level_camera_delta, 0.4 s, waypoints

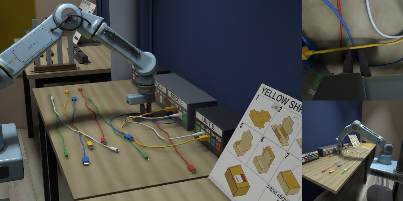R -11 595 1588, 3 100 -6, -90 0 -43, 13. Base. Camera 608, 0 32 95, 100 0 0

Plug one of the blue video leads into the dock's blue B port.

R500500500499499499494 B500500500
